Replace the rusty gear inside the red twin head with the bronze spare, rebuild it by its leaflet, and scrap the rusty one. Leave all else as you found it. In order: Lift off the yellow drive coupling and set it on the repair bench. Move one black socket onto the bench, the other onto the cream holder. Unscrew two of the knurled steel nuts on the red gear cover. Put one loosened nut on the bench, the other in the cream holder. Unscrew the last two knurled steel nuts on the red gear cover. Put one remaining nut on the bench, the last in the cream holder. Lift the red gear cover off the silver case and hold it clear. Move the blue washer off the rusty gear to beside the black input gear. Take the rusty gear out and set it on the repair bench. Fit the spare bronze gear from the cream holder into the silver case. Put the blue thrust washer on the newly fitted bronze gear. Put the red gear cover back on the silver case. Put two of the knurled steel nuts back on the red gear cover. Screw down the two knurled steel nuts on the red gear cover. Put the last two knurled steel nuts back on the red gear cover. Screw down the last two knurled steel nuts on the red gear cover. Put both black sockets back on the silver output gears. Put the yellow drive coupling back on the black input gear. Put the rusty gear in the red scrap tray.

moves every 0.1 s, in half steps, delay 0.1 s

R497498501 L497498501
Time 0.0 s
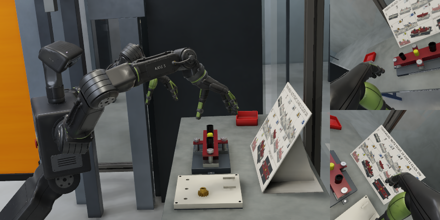C516 R539615615499600500595501532096t515488623i521606624m504606625r487607622l472604602e454575563 L494621696500600500405500468096t515512623i521394624m504394625r487393622l472396602e449603756

R497492501 L497492501
R496478502e500482500 L496480502e500482500
R496460502e500464500 L496464502e500464500
R498448503e502456501 L498450503e500454500
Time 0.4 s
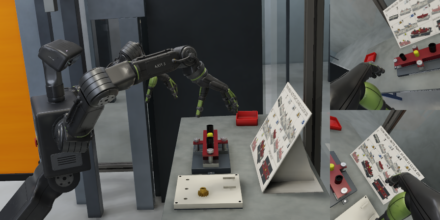C516 R539612614499600500595501533096t515488623i521606624m504606625r487607622l472604602e454573563 L493618696500600500405500468096t515512623i521394624m504394625r487393622l472396602e449602756

R499448502e501456503 L498448503e499454497
R497452501e499458502 L497452501e501456498
R496456499e500460500 L497456501e501460498
R496462502e501462498 L497462501e502464501
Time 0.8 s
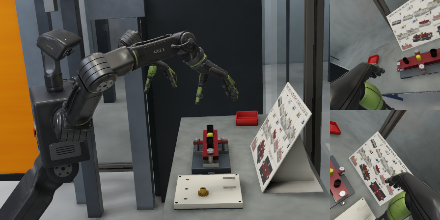C516 R539601615499600500595501533096t515488623i521606624m504606625r487607622l472604602e454564564 L494607696500600500405499468096t515512623i521394624m504394625r487393622l472396602e449592756

R496476502e502468497 L497476501e501472503
hold
hold
hold
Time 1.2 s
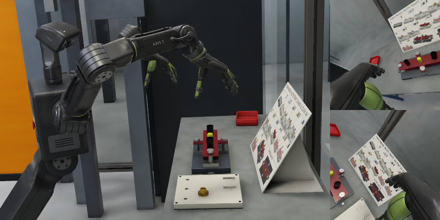C516 R539598615499600500595501532096t515488623i521606624m504606625r487607622l472604602e454557563 L494604696500600500405500468096t515512623i521394624m504394625r487393622l472396602e449586756

hold
hold
R497496501
R498496496
R494496487500504500500
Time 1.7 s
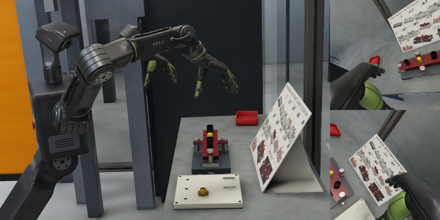C516 R539597614499600500595501533096t515488623i521606624m504606625r487607622l472604602e454557563 L494603696500600500405500468096t515512623i521394624m504394625r487393622l472396602e449586756

R492496476503506499500
R487496465503508499500
R486498455503508499500
R483500449504510501500
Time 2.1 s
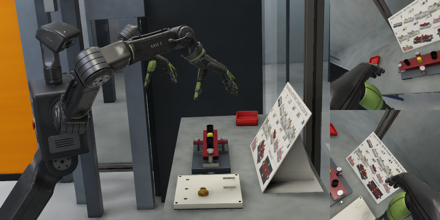C516 R538597609499600501596500529096t515488623i521606624m504606625r487607622l472604602e451559560 L494603696500600500405500468096t515512623i521394624m504394625r487393622l472396602e449586756

R481506445506512502500e474522466 L496498502
R478512443508512503500e471526464
R475516443508512503500e473538461
R473524446509512504500e476548460
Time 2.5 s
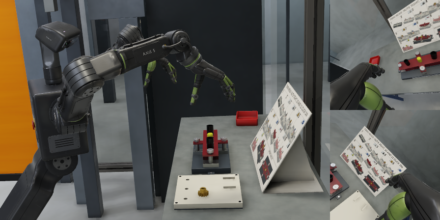C516 R533600596499600507598500519096t515488623i521606624m504606625r487607622l472604602e444567549 L494603696500600500405500468096t515512623i521394624m504394625r487393622l472396602e449586756

R474530452511510505500
R473536461512506508500
R474540474512504508500
R476546489512502508500e498572470
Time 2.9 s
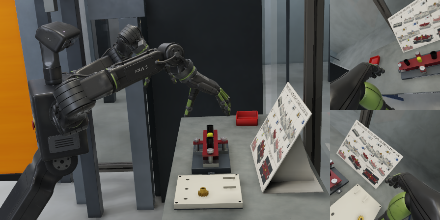C516 R529606587496599515599502513096t515488623i521606624m504606625r487607622l472604602e440577543 L493603696500600500405500468096t515512623i521394624m504394625r487393622l472396602e449586756

R481548504512498508500e506576476
R484546521512494508500e514576483
R485542533510492507500e521572490
R487538549508488505500e533570497
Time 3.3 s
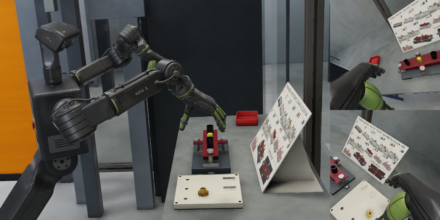C516 R525617587491596525599506515096t515488623i521606624m504606625r487607622l472604602e441593538 L494603696500600500405500468096t515512623i521394624m504394625r487393622l472396602e449586756

R490532563507484504500e544566505
R491524573503482502500
R489514579500480500500e553548521 Le502502497
R490504582499478497500e557538523
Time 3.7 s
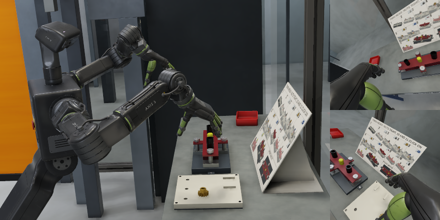C516 R523624600485595528596508526096t515488623i521606624m504606625r487607622l472604602e450607539 L494603696500600500405500468096t515512623i521394624m504394625r487393622l472396602e449586756

R489496583496478495500e560524529
R484494583493478493500e557514533
R483486580491480492500e555502533
R482484574489480491500e554496538
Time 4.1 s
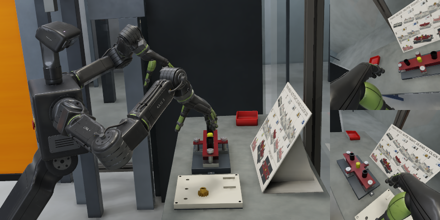C516 R520625618483596523591506542096t515488623i521606624m504606625r487607622l472604602e463613545 L494603696500600500405500468096t515512623i521394624m504394625r487393622l472396602e449586756

R481480569489480488500e550492537
R479480561489482488500e541484532
R479480553489486488500e537480531
R481482547489488488500e531480530 Le500498500
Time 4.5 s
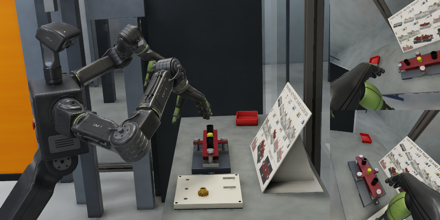C516 R517622632489599512584503554096t515488623i521606624m504606625r487607622l472604602e474611554 L494604696500600500405500468096t515512623i521394624m504394625r487393622l472396602e449586756

R483482541490490489500e524476525
R484484532492490490500e519480522
R488486526492492490500e517486521
R490490520494496494500e514488519
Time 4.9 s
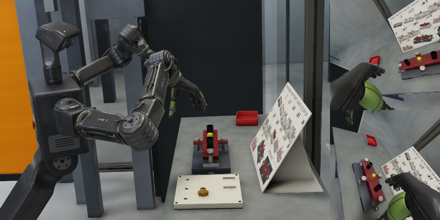C516 R514618641496600504579501561096t515488623i521606624m504606625r487607622l472604602e479606559 L494603696500600500405500468096t515512623i521394624m504394625r487393622l472396602e449586756

R492492512495498497500e508490510
R494494506
hold
hold
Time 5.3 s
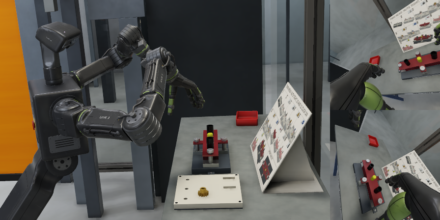C516 R513617643500600500578501562096t515488623i521606624m504606625r487607622l472604602e482604562 L494603696500600500405500468096t515512623i521394624m504394625r487393622l472396602e449586756

hold
hold
hold
R495496504
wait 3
B501501498
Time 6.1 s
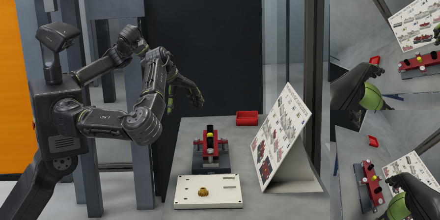C516 R513617644500600500578501562096t515488623i521606624m504606625r487607622l472604602e482604562 L494603696500600500405500468096t515512623i521394624m504394625r487393622l472396602e449586756

B505503488
B512507473
B519512457
B524515445
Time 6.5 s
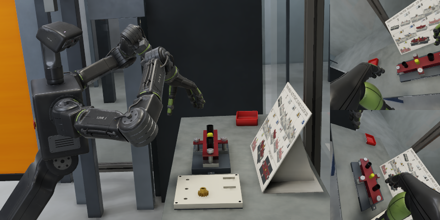C516 R514617638500600500583500556096t515488623i521606624m504606625r487607622l472604602e478604560 L499603692500600500403500475096t515512623i521394624m504394625r487393622l472396602e460586756

B528517437
B530518433
B530519431
B529517435
